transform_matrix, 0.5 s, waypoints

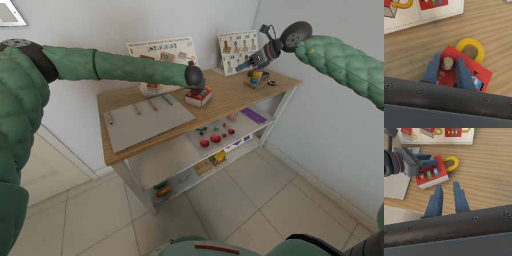R 751 -284 201, 53 57 -63, 73 -68 0, 20. L 843 -88 65, 77 -15 -62, -19 -98 0, 30. Base. Camera 142 -10 410, 72 -6 -69, -8 -100 0
right matrix: 0.430 0.729 0.533 0.751 0.455 -0.685 0.569 -0.284 0.780 -0.002 -0.626 0.201; gripper: 0.020
left matrix: 0.606 -0.185 0.774 0.843 -0.113 -0.983 -0.147 -0.088 0.787 0.002 -0.616 0.065; gripper: 0.030
base: 0.000 0.000 0.000

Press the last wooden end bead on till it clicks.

right matrix: 0.430 0.729 0.533 0.750 0.455 -0.685 0.569 -0.284 0.779 -0.002 -0.626 0.202
left matrix: 0.614 -0.185 0.767 0.834 -0.115 -0.983 -0.145 -0.086 0.781 0.001 -0.625 0.107
